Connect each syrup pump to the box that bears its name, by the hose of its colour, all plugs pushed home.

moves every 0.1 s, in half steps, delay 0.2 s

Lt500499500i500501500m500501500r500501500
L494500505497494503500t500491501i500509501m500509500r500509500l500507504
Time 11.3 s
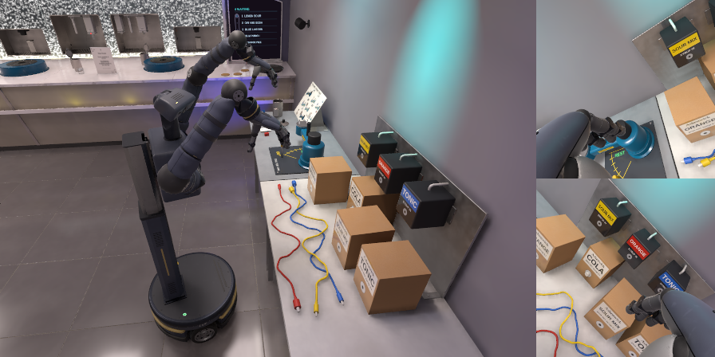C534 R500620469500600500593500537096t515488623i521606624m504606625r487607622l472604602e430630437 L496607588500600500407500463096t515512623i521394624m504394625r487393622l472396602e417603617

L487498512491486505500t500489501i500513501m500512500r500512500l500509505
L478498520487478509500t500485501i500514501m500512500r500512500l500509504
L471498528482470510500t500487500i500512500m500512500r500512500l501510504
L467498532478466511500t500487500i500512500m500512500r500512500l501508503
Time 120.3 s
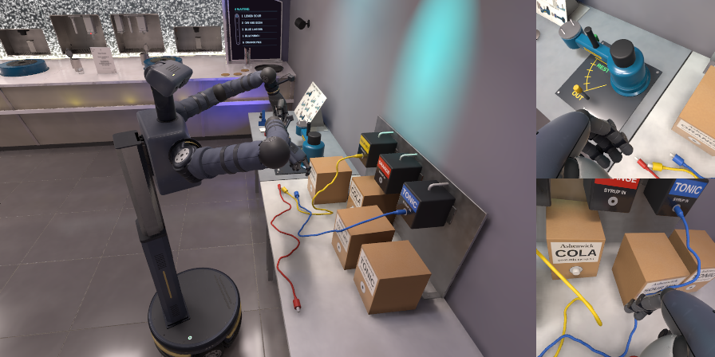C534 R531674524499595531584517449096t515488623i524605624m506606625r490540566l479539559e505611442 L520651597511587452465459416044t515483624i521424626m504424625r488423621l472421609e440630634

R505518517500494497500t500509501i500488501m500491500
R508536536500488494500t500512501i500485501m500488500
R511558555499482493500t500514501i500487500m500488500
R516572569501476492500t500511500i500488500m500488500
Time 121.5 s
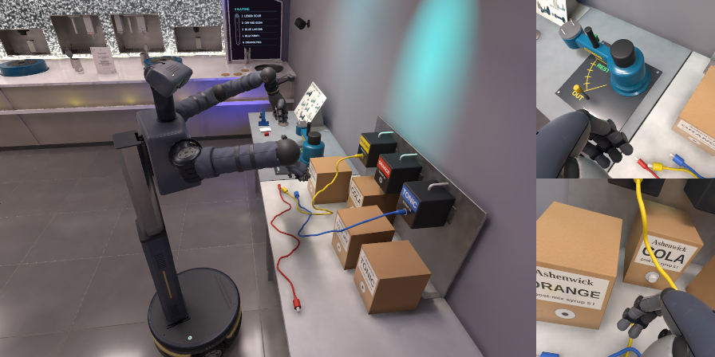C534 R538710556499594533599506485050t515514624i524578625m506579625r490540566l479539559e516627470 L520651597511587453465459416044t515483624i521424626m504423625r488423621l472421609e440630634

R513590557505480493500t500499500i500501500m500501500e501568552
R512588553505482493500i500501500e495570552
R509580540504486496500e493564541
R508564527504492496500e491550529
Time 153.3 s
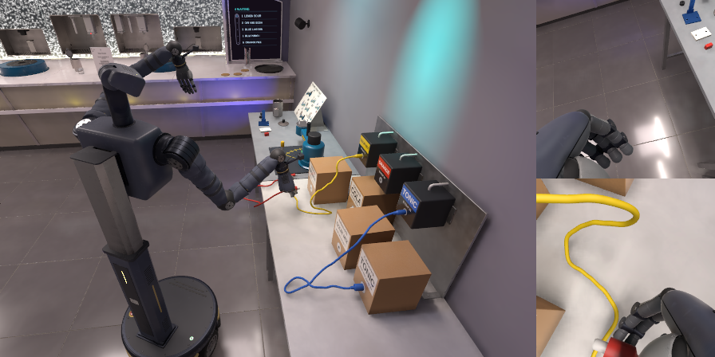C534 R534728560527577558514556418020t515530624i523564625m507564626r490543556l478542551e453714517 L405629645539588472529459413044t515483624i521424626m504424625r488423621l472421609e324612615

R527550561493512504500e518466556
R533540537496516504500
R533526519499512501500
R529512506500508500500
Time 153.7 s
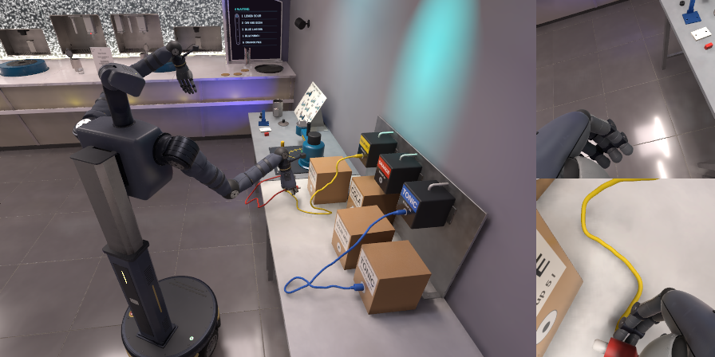C534 R538739576527582550508550414020t515530624i523564625m507564626r490543556l478542551e457707529 L405629645539588472529459413044t515483624i521424626m504423625r488423621l472421609e324612615

R516502500
R504498499
hold
R500500500
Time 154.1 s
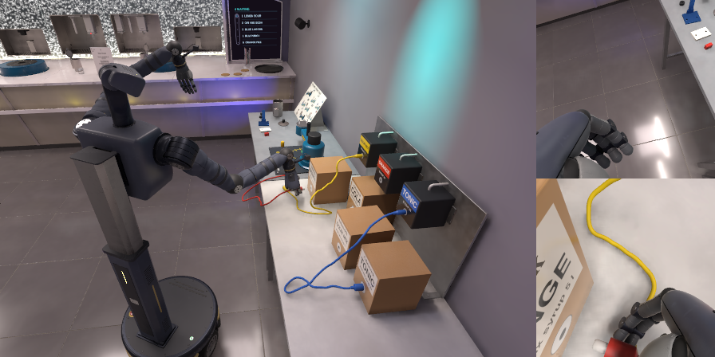C534 R543742577529582549503550413020t515530624i523564625m507564626r490543556l478542551e461702533 L405629645539588472528459413044t515483624i521424626m504423625r488423621l472421609e324612615

hold
hold
hold
hold
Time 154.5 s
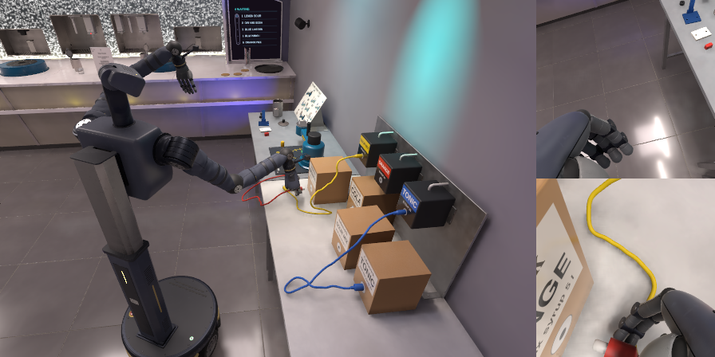C534 R543742577529582549504550413020t515530624i523564625m507564626r490543556l478542551e461702533 L405629645539588472528459413044t515483624i521424626m504424625r488423621l472421609e324612615

hold
hold
hold
hold
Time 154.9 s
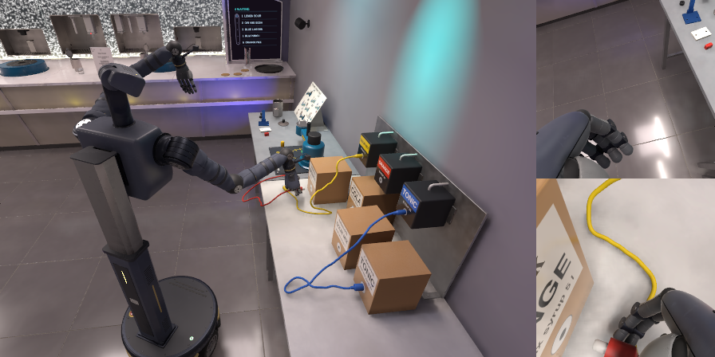C534 R543742577529582549504550413020t515530624i523564625m507564626r490543556l478542551e461702533 L405629645539588472528459413044t515483624i521424626m504423625r488423621l472421609e324612615

hold
hold
hold
hold
hold
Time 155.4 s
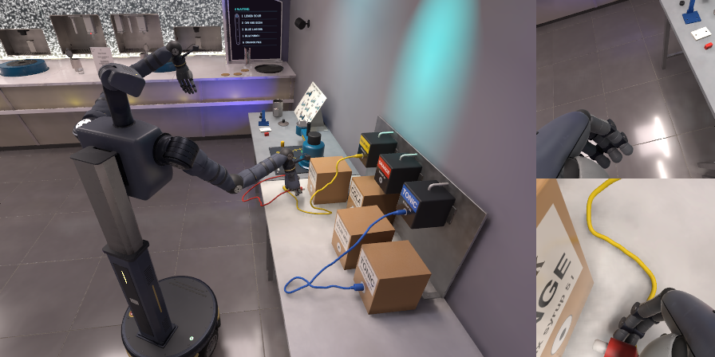C534 R543742577529582549504550413020t515530624i523564625m507564626r490543556l478542551e461702533 L405629645539588472528459413044t515483624i521424626m504423625r488423621l472421609e324612615

hold
hold
hold
hold
Rt504527490i499487496m499484493
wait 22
Rt505527490
hold
hold
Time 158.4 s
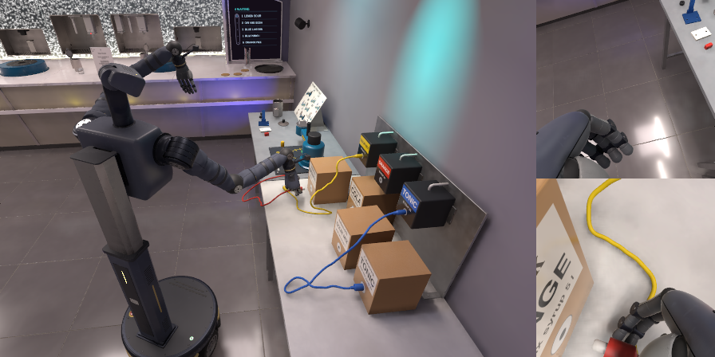C534 R543742577529582549504550413020t515530624i525564625m507564626r490543556l478542551e461702533 L405629645539588472528459413044t515483624i521424626m504424625r488423621l472421609e324612615

hold
hold
hold
hold
hold
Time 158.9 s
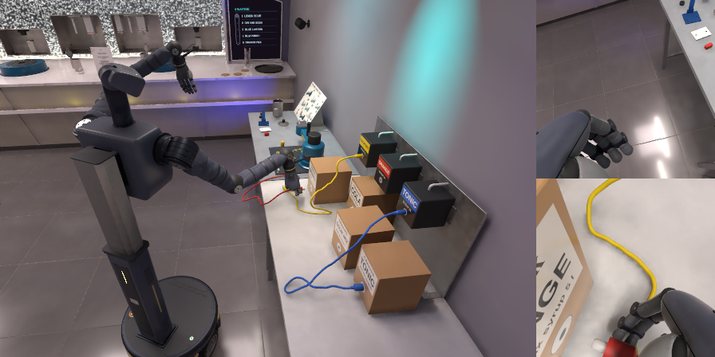C534 R543742577529582549504550413020t516529624i525564625m507564626r490543556l478542551e461702533 L405629645539588472528459413044t515483624i521424626m504424625r488423621l472421609e324612615

hold
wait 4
Rt502527490
hold
hold
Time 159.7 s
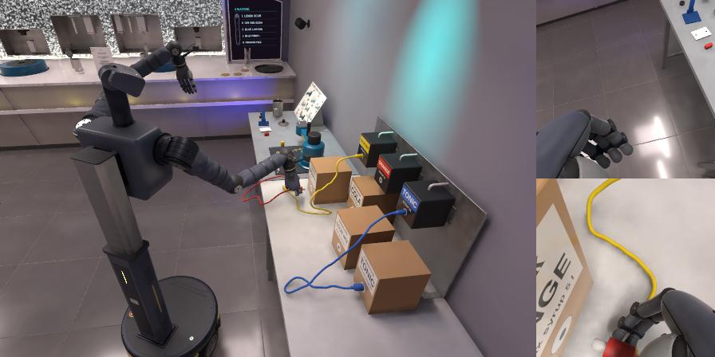C534 R543742577529582549504550413020t517529624i525564625m507564626r490543556l478542551e461702533 L405629645539588472528459413044t515483624i521424626m504423625r488423621l472421609e324612615

hold
hold
hold
hold
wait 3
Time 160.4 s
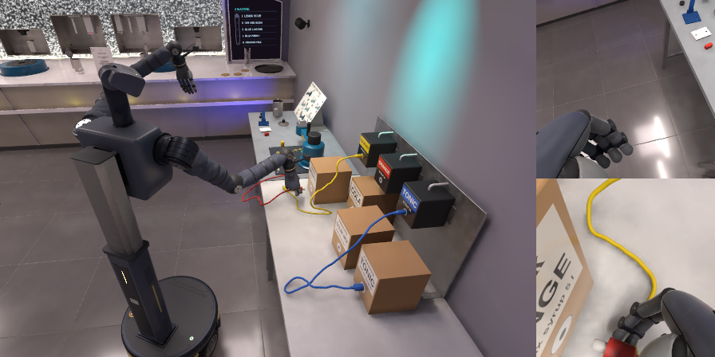C534 R543742577529582549504550413020t516529624i525564625m507564626r490543556l478542551e461702533 L405629645539588472528459413044t515483624i521424626m504424625r488423621l472421609e324612615

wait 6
R510500502
R520498504
R524498503
R524498503
R524500503
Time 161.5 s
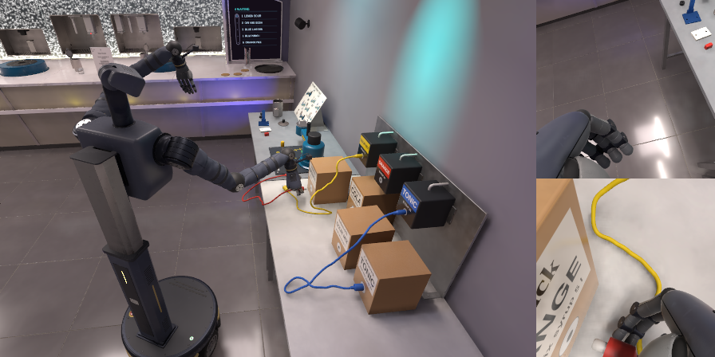C534 R546742578529582549504550413020t516529624i525564625m507564626r490543556l478542551e463701534 L405629645539588472528459413044t515483624i521424626m504424625r488423621l472421609e324612615

R524498503
R518498503
R515498502
R514500501
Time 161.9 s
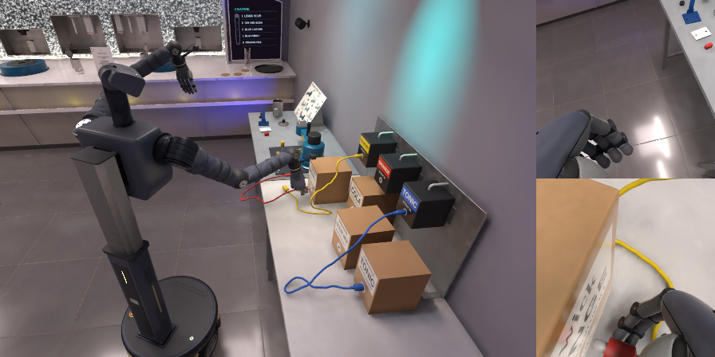C534 R551742578529582549503550413020t516529624i525564625m507564626r490543556l478542551e467697535 L405629645539588472528459413044t515483624i521424626m504424625r488423621l472421609e324612615

R511500501
R506500500
hold
hold
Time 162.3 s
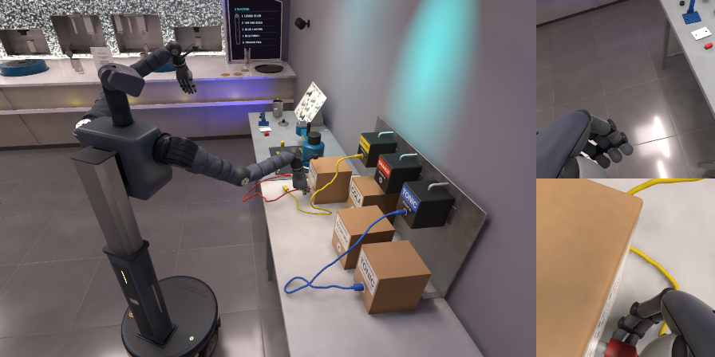C534 R553741579529582549503550413020t515529624i525563625m507564626r490543556l478542551e470694536 L405629645539588472528459413044t515483624i521424626m504424625r488423621l472421609e324612615

hold
hold
R507500502t504531487i497485494m499482491
R511500504503502500500t505534485i497483494m499480490
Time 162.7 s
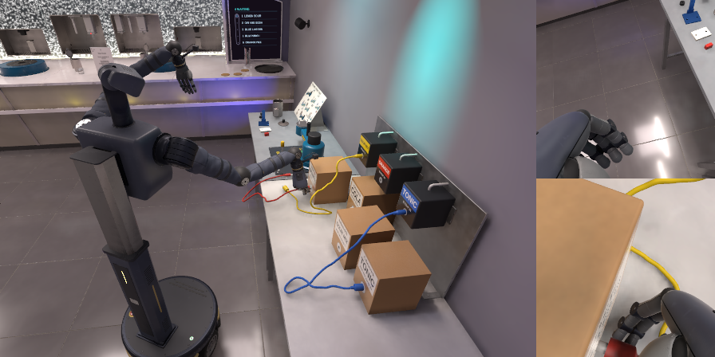C534 R553741579529582549503550413020t515529624i525563625m506564626r490543556l478542551e470694536 L405629645539588472528459413044t515483624i521424626m504424625r488423621l472421609e324612615

R512500505t505535485
R515498505501502501500i497483494
R514498507501502501500
R517496507503504500500
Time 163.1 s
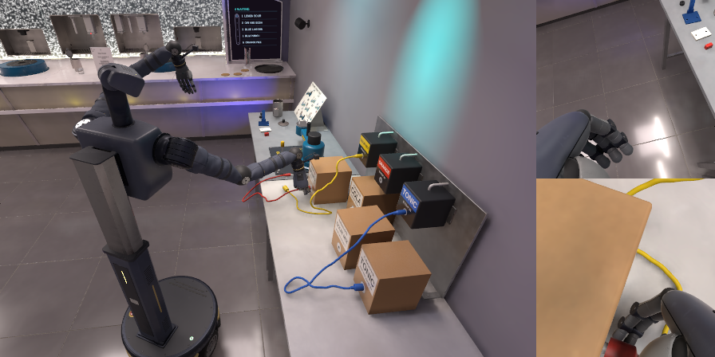C534 R554742579529582549502551414019t515530624i524563625m508564626r490543556l478542551e471693536 L405629645539588472528459413044t515483624i521424626m504424625r488423621l472421609e324612615

R518496508
R521496508t507535484m497479489
R524496509
R524496509t507535484i498482493m498480490
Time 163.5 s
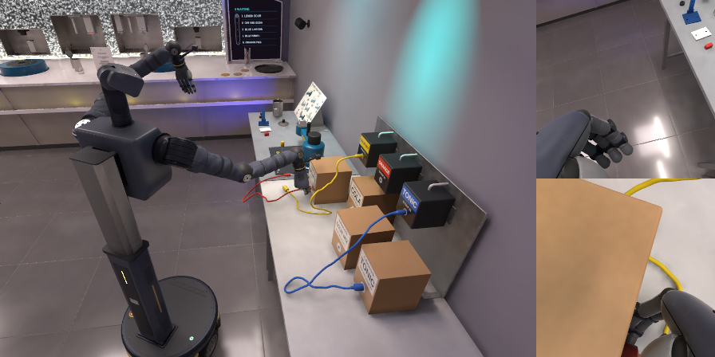C534 R555742579529582549499551414019t513530624i523564625m508565626r490543556l478542551e473690537 L405629645539588472528459413044t515483624i521424626m504424625r488423621l472421609e324612615

hold
hold
hold
hold
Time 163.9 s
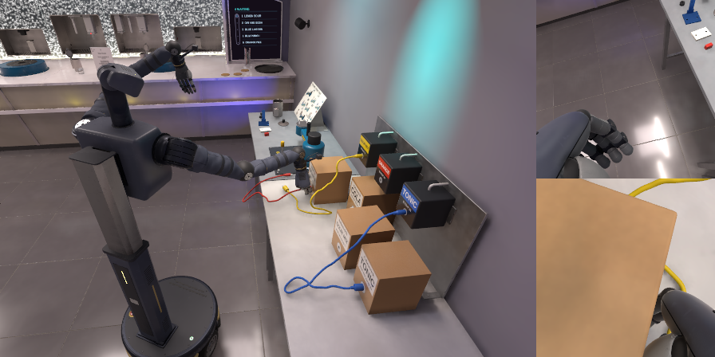C534 R557741579529583549499551414019t511531624i523564625m506566626r490543556l478542551e474688537 L405629645539588472528459413044t515483624i521424626m504424625r488423621l472421609e324612615

hold
hold
R507498505501500499500
R501500501
R496500501500500500500
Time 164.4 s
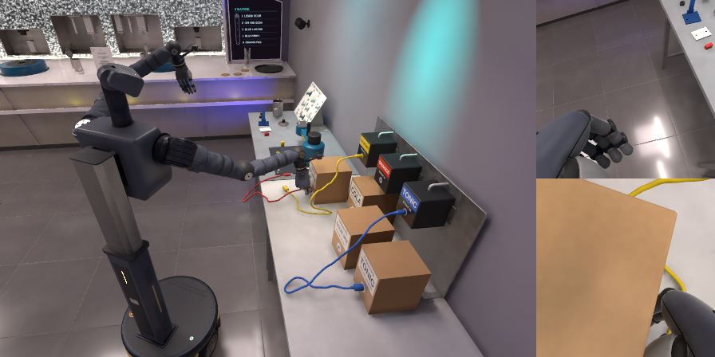C534 R557741579529583549499551414019t511531624i524564625m506566626r490543556l478542551e474688537 L405629645539588472528459413044t515483624i521424626m504424625r488423621l472421609e324612615

R493500501
R494500500
R494500500
hold
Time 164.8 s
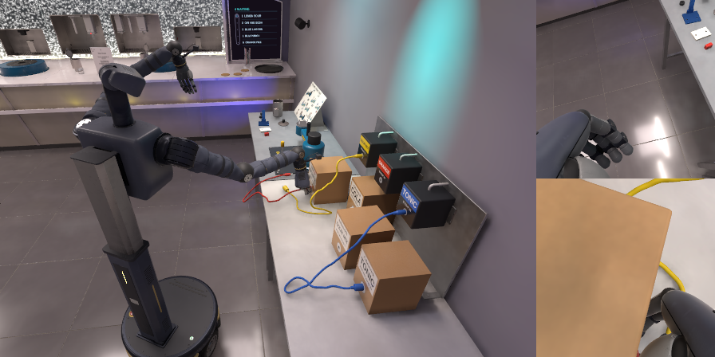C534 R556742579529582549499551414019t513531624i525564625m507566626r490543556l478542551e473689537 L406629645539588472529459413044t515483624i521424626m504424625r488423621l472421609e324612615

hold
R499498499500500500500
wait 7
Rt503525490i497487496m499485494
Rt501508498i499496499m500495499
Rt500499500i500501500m500501500
Rt500498500i501502500m500502500
Rt500497500i500504500m500503500
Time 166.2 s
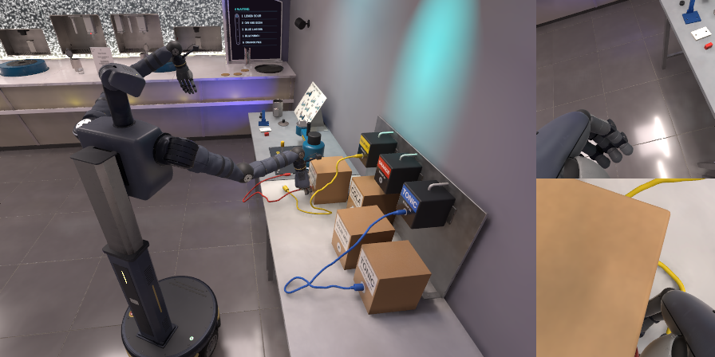C534 R556741579529582549499551414021t513530624i524564625m507566627r490543556l478542551e473690537 L405629645539588472528459413044t515483624i521424626m504424625r488423621l472421609e324612615

R500500500t500496500i500504500m500504500
Rt502494500i500505500m500505499r500498504l500499501
Rt502496500i499503500m499502499r500499504l501498505
Rr500498507l500498504
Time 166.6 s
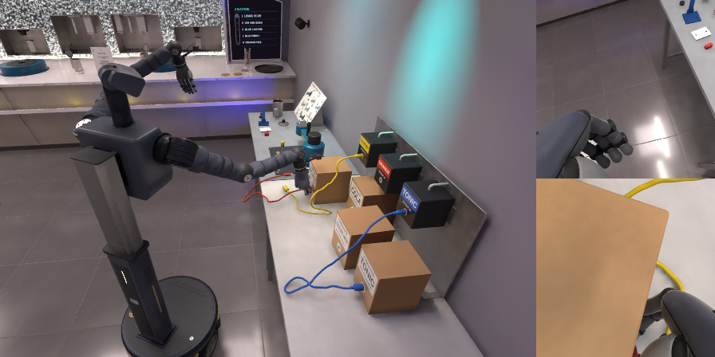C534 R556742579529582549499551414029t512526624i525569625m507570627r490543556l478542551e473690537 L405629645539588472528459413044t515483624i521424626m504423625r488423621l472421609e324612615

hold
R497496500t501495500i500505500m500504499r500499505l500499505
R490490495t501493500i500506500m500506499r500500502
R482484489499498501500r500500502
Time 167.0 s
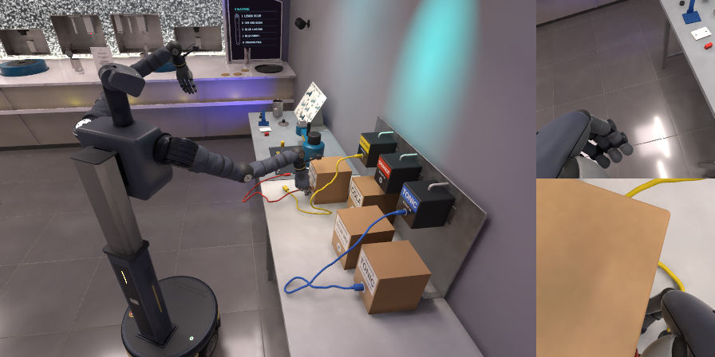C534 R556741579529582549499551414034t514523624i524571625m506571626r490540563l478539555e473690537 L405629645539588472528459413044t515483624i521424626m504423625r488423621l472421609e324612615

R477474483i500503500m500503500
R467464475499496501500
R454460469497486500500
R441460464496476501500t500502500i500499500
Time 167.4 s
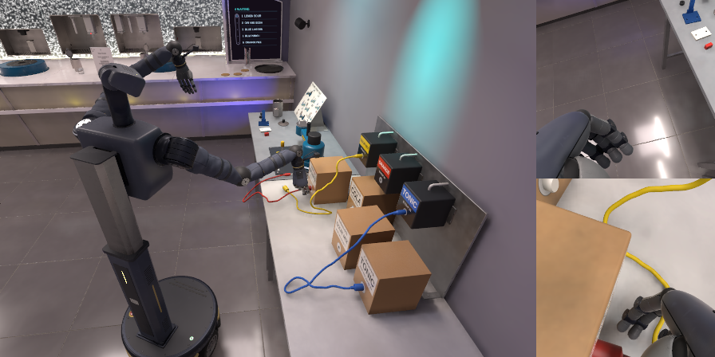C534 R552737576528583548500551414046t515516624i524577625m506577625r490540566l478539559e470694536 L405629645539588472528459413044t515483624i521424626m504423625r488423621l472421609e324612615

R436466458493464501500t500501500m500499500
R436472455492456499500
R442478455489452499500
R447482459489450499500
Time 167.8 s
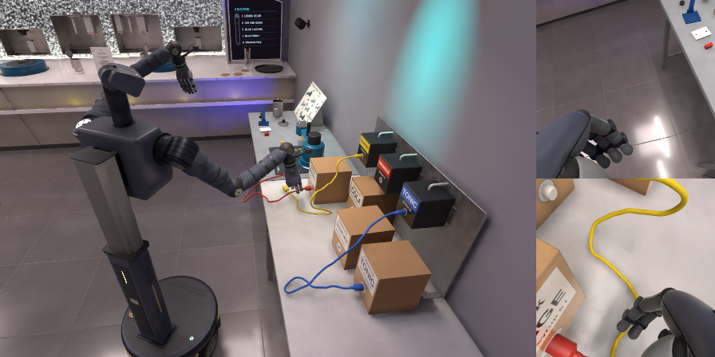C534 R539729568518585550518547414045t515517624i524576625m506577625r490540566l478539559e462704529 L405629645539588472528459413044t515483624i521424626m504423625r488423621l472421609e324612615

R451484460490450498500e489528433
R453486462492450497500e490524429
R457488463490450495500
R457488463492450494500
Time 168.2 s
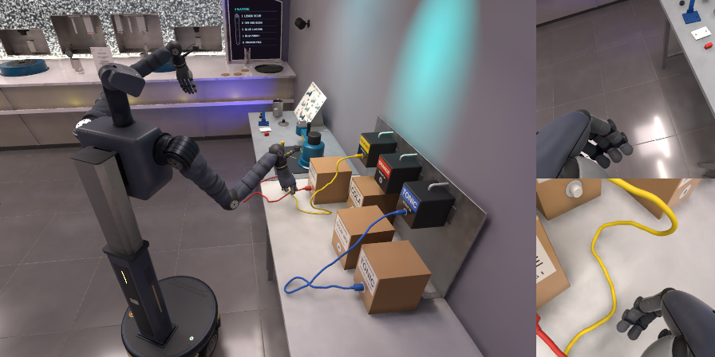C534 R527725559502588547549540423044t515517624i524576625m506576625r490540566l478539559e458712515 L405629645539588472528459413044t515483624i521424626m504423625r488423621l472421609e324612615

R457488463492450494500
R458490465493452493500
R458490465495452494500
R458490465496452493500
